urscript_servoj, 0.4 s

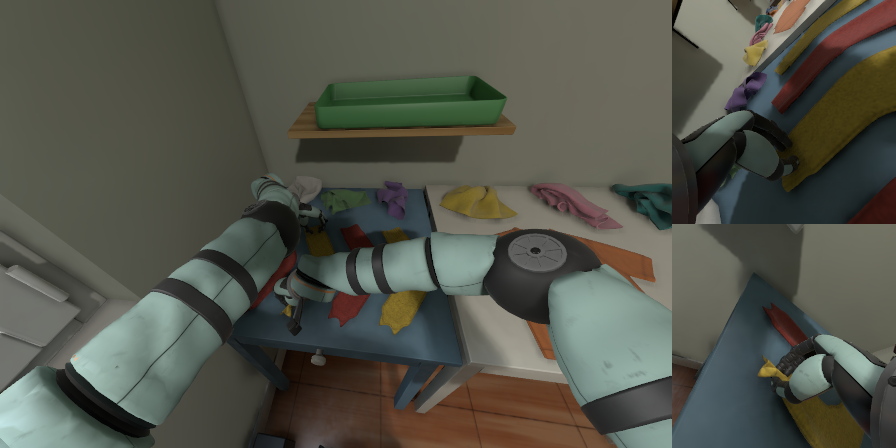R joints 111 4 -101 76 -114 34 -153, 429 244 753, 0 0 -100, 29 96 0, 9, tips 14 33 101, 17 52 104, 4 57 104. L joints 103 11 129 52 89 94 43, 679 278 754, 0 0 -100, -55 84 0, 15, tips 14 -29 102, 18 -54 104, 4 -59 104. Torso joints 145. Base. Head 17 29. Camera 219 28 1258, 68 26 -68, 29 -96 -8
servoj([1.9293, 0.0685, -1.7595, 1.3185, -1.9885, 0.5996, -2.6649]) # right
rq_move(226) # right
set_thumb([0.014, 0.033, 0.101]) # right
set_index([0.017, 0.052, 0.104]) # right
set_middle([0.004, 0.057, 0.104]) # right
servoj([1.7940, 0.1906, 2.2484, 0.9106, 1.5505, 1.6387, 0.7488]) # left
rq_move(207) # left
set_thumb([0.014, -0.029, 0.102]) # left
set_index([0.018, -0.054, 0.104]) # left
set_middle([0.004, -0.059, 0.104]) # left
set_torso([0.145])
set_base([0.000, 0.000, 0.0000])
set_head([0.3003, 0.4998])

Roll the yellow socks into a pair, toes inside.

rq_move(255) # right
set_thumb([0.015, 0.045, 0.097]) # right
set_index([0.017, 0.042, 0.101]) # right
set_middle([0.004, 0.050, 0.102]) # right
servoj([1.7934, 0.1911, 2.2485, 0.9108, 1.5506, 1.6390, 0.7475]) # left
rq_move(255) # left
set_thumb([0.015, -0.048, 0.096]) # left
set_index([0.017, -0.039, 0.100]) # left
set_middle([0.004, -0.048, 0.102]) # left
